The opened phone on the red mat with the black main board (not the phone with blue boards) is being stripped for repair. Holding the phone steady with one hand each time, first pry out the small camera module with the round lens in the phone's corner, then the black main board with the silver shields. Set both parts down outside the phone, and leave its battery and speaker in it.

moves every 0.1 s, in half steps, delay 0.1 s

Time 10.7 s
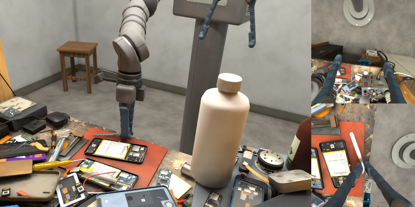C528 R484612407497600493516507598005e491529493 L552544431500600500590500457124e634494422

R503466510500502500500
R502458518502510500500
R501462524506522499500e450498516
R502470530508534499500
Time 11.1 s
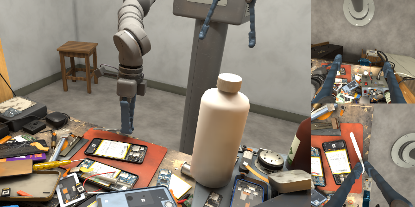C528 R485607409497600494520507598005e483530496 L552544431500600500590500457124e634494422

R502474536512542499500
R501476540512546499500
R501476540514548500500 L498502500500500500496
R497476540514548500500 L486506502503498506500
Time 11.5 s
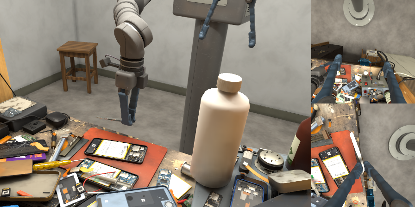C528 R485603415496600500542501591005e478529498 L552544431500600500590500457124e634494422

R496476538514550498500 L471512507507496513491
R494478536512550497500 L459518509512494518500
R492482531512550499500 L452522513514492520493
R491484527514550500500 L450524512514492522500
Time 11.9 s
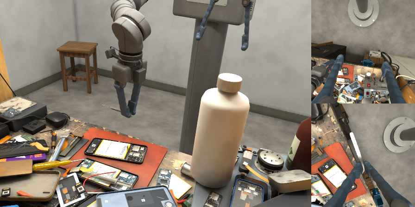C528 R484600421498600508565495576005e476528498 L547547432493600505591509460110e633498422

R489486523514548500500 L448524512513490524495
R489486521514548500500 L448524512513492524500
R488486521512550499500 L446524512513492524496
R486486520512550499500 L446522512513492524500
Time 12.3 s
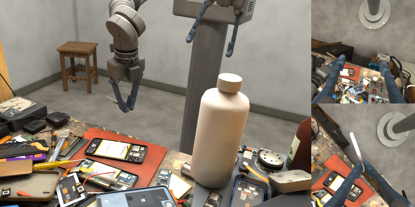C528 R483598424501599515583490556005e476526497 L539550434480597511591522465101e633505422

R485486522514550500500 L448522512513490524495
R483486522514548500500 L448522512515490524500
R486486520514548500500 L448522512515492524495
R486486520512548499500 L446522512513492524500
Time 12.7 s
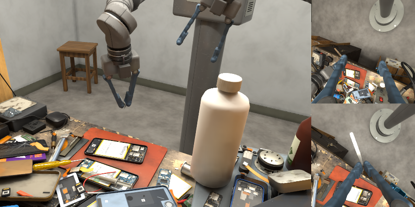C528 R480595428506598521594487531005e476524497 L531554436468593517589536472091e633512422

R486486520512550499500 L448522512513492524495
R484486520512550499500 L448522512513492524500
R484486520512550499500 L448522512513492524495
R484486518514548500500 L448522512513492524500
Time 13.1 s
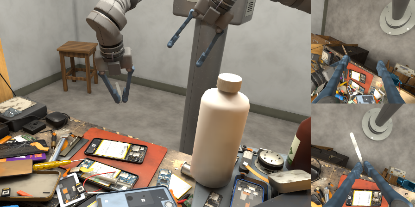C528 R478593431513596525599486504005e474523498 L522557437456587522585549479081e633520424

R486486518514548500500 L446522512513492524496
R484486520514550500500 L446522510513490524500
R486486520512550499500 L448522510515490524495
R484486520512550499500e464492518 L448522512515490524500e494560519
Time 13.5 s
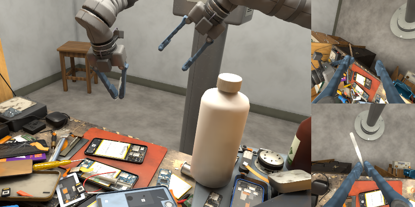C528 R475591434520594527596487476005e471522499 L514561439444579526579560487072e632527426

R486486518512548499500 L448522512513492524495
R484486518512550499500 L448522512513492524500
R484486518512550499500 L448522510513492524495
R484486520512550497500 L448522510514490522500
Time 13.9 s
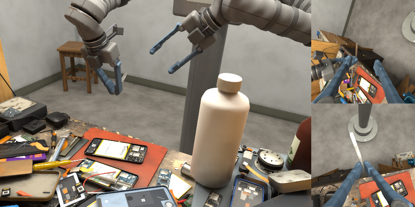C528 R473589436527592527586489451005e465521502 L506564441434569529571570495062e631537429

R484486520514548498500 L448522510513490524496
R486486518514548498500 L448520512513490524500
R484486518514548500500 L448522510513492524495
R486486518512550499500 L448520510513492524500
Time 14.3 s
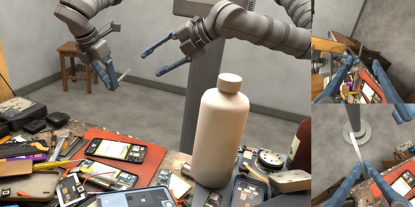C528 R470587439535590525570493429005e460521505 L498568442424558530562579503053e629545433

R484486518512550499500 L448522510514492522495
R484486518512550499500 L448522510514490522500
R486488516512546497500 L450520510514490522497
R488488515510540499500 L454520511514492522500
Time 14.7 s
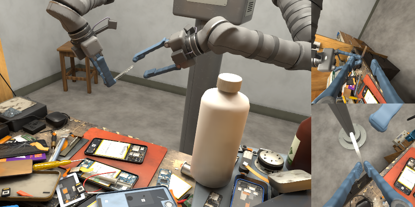C528 R468585442541589521549498413005e452521511 L490571444417547530552585512045e625553437

R490492513508530499500 L461516509512492520500
R493494507504520500500 L473512505
hold
hold
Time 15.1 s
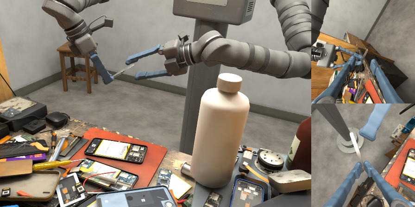C528 R467583444543588518536501407005e448521515 L485573445412538530544588518045e623559442

L498500500500500502500
hold
hold
hold
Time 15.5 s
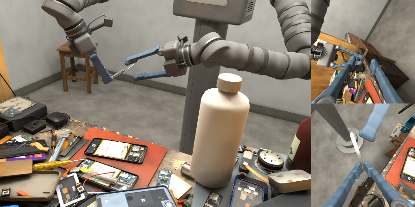C528 R466583444544588518536501407005e448521515 L484573445412537530544588518045e623560442

L485506506498500504492
L471514511497500506483
L458520517495500509500
L452522518493498509477
L454522519493498509500
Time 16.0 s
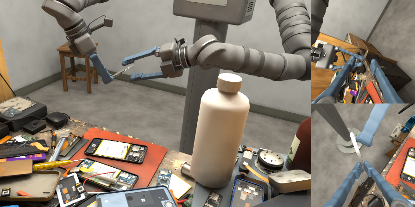C528 R467583444544588518536501407005e448521515 L480575447411535529541590516036e619562444

L458520517493498509500
hold
hold
L494502501
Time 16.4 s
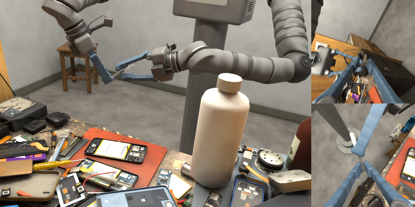C528 R467583444544588518536501407005e448521515 L474578449409532528537592513022e615565446

hold
hold
hold
L500500500500500500478
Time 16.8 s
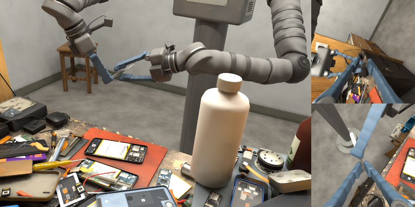C528 R467583444544588518536501407005e448521515 L474578449409532527536592513022e615565446

hold
hold
hold
hold
hold
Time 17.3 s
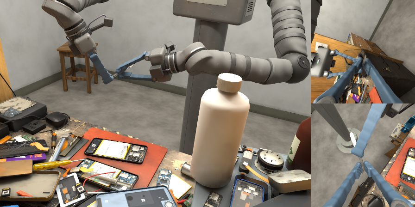C528 R467583444544588518536501407005e448521515 L474578449409532527536592513003e615565446

hold
hold
R500500500500500500524
hold
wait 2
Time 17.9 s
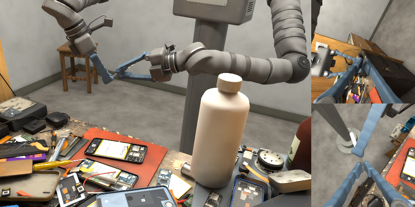C528 R467583444544588518536501407005e448521515 L473578449409532527536592513003e615565446

hold
hold
hold
L500498504
R500500500
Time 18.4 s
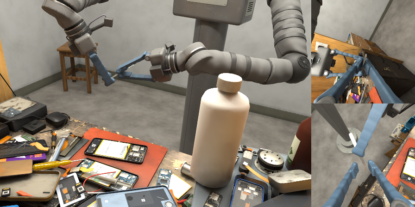C528 R467583444543588518536501407030e448521515 L474578449409532527536592513001e615565446

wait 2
R489478493
R480460486 L504498498
R479460473493490505500 L525490489e522500501
R486480464484480512500 L547482477502500500500
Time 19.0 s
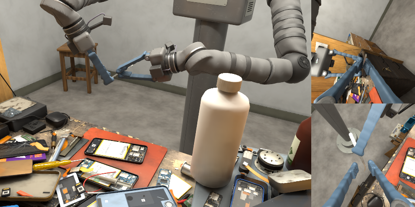C528 R465580442544588518536501407030e449518513 L474578449409532527536592513001e615565446

R497502455478472520500 L557480460509492495500
R504516448475468521500 L554486450515484490500
R506524446473466523500 L539494438524476485500
R508526445473466523503 L528502435528472481500
